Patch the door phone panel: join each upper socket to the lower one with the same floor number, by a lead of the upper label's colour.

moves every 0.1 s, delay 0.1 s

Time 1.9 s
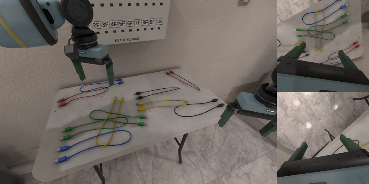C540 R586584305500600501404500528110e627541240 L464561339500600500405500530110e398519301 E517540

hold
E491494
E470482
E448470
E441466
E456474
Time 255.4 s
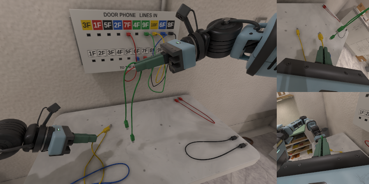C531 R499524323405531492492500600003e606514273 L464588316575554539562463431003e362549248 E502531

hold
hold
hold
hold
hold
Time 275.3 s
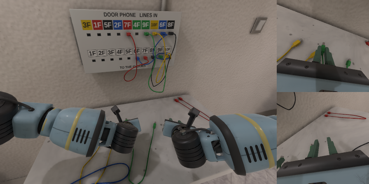C531 R540594344515546588597512478028e603537282 L486604353493557582597484520012e422543295 E502531

R462510499496508496500 L459477514491488495500e475484491
R464513497496511496500 L464474515493486496500e484485493
R468513495497512496500 L471473514494485495500e491486495
R474511495497511497500 L478476511496487495500
R481508496498509498500 L485479508498490497500
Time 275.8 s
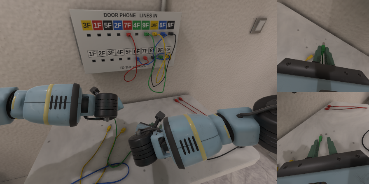C531 R520601343533550580592503460028e576544291 L466592361481569570587479545012e409536291 E502531

R488506497498506499500 L490487506499493498500
R494503498499503499500 L495491504500496499500
R498502499 L497496502500498500500
hold
hold
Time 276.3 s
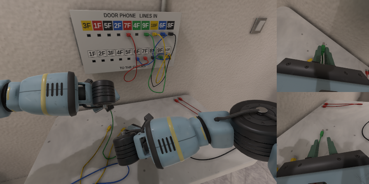C531 R516603342541551576588500453028e565547292 L462586363476571567582478553012e408533290 E502531

hold
R501500505500504500500
R503501510500507500500
R505503513500510500500
R507504516500512500500
R507506517500513500500
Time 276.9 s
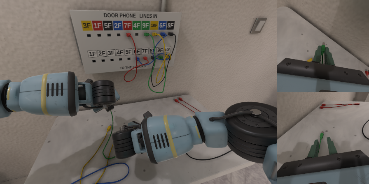C531 R517604345546551573585500447028e562549292 L462586363476571567582478553012e408533290 E502531

R507508517500513500500
R507511517500513500500
R508515517500512500500
R506516513501509500500
R504515507501505500500
